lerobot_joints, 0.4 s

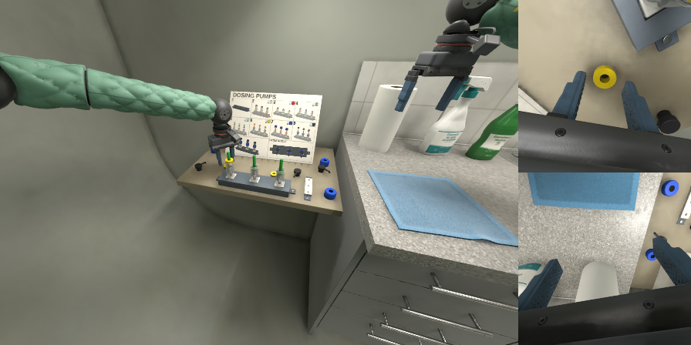R joints 133 74 -104 111 -69 111 -140, 599 -487 302, 0 0 -100, 0 100 0, 110. L joints 116 30 -119 99 109 -72 87, 791 82 37, 1 0 -100, -44 90 0, 45. Torso joints 472. Camera 148 -10 428, 81 -6 -58, -8 -100 0
{"right_j1.pos": 132.8, "right_j2.pos": 73.8, "right_j3.pos": -103.6, "right_j4.pos": 110.9, "right_j5.pos": -68.7, "right_j6.pos": 111.0, "right_j7.pos": -140.3, "right_grip.pos": 100, "left_j1.pos": 115.5, "left_j2.pos": 29.9, "left_j3.pos": -119.1, "left_j4.pos": 99.4, "left_j5.pos": 109.4, "left_j6.pos": -71.5, "left_j7.pos": 86.7, "left_grip.pos": 41, "t1.pos": 472.1}

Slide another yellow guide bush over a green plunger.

{"right_j1.pos": 132.9, "right_j2.pos": 73.8, "right_j3.pos": -103.6, "right_j4.pos": 110.9, "right_j5.pos": -68.7, "right_j6.pos": 111.0, "right_j7.pos": -140.3, "right_grip.pos": 100, "left_j1.pos": 114.2, "left_j2.pos": 29.8, "left_j3.pos": -119.4, "left_j4.pos": 99.5, "left_j5.pos": 108.2, "left_j6.pos": -70.6, "left_j7.pos": 87.2, "left_grip.pos": 41, "t1.pos": 472.1}
